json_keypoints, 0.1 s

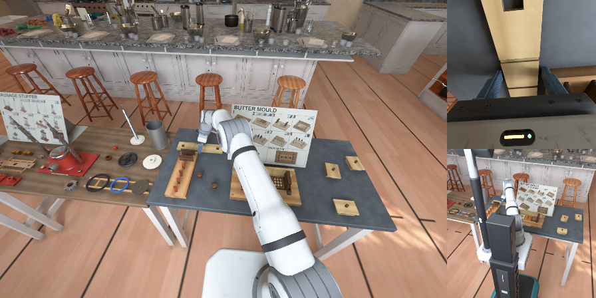R 725 352 816, 1 26 -97, -100 3 0, 71. Base. Camera 4 157 1563, 69 6 -72, 8 -100 0
{"arm": {"points": [724.5, 320.9, 931.4, 770.9, 350.7, 815.5, 680.1, 353.4, 815.5]}, "base": [0.0, 0.0, 0.000]}

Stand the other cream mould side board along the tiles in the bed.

{"arm": {"points": [724.7, 320.9, 931.0, 751.1, 351.3, 815.2, 700.3, 352.8, 815.2]}, "base": [-0.2, 0.0, 0.000]}
